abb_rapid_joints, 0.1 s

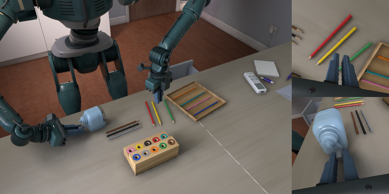R joints 42 46 -75 72 -41 62 -109, 413 -139 28, -15 90 -42, 99 16 -2, 13. L joints 92 41 -122 105 82 -61 88, 420 197 70, 1 2 -100, -37 93 1, 7. Torso joints 408. Base. Camera 1124 -171 762, -70 31 -65, 40 92 0
T_ROB_R: MoveAbsJ [42.5,45.5,-75.2,72.5,-40.9,62.0,-109.4], vmax, fine, tool0;
T_ROB_R: g_MoveTo 13.2;
T_ROB_L: MoveAbsJ [92.1,41.4,-122.2,105.5,81.8,-60.5,87.5], vmax, fine, tool0;
T_ROB_L: g_MoveTo 7.3;
Set_torso [407.6];
Set_base [0.0,0.0,0.0];

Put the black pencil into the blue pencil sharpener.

T_ROB_R: MoveAbsJ [42.5,45.5,-75.2,72.5,-41.0,61.8,-109.4], vmax, fine, tool0;
T_ROB_R: g_MoveTo 11.9;
T_ROB_L: MoveAbsJ [92.2,39.8,-120.4,106.3,82.4,-62.5,99.0], vmax, fine, tool0;
T_ROB_L: g_MoveTo 8.7;
Set_base [-0.2,0.0,0.0];
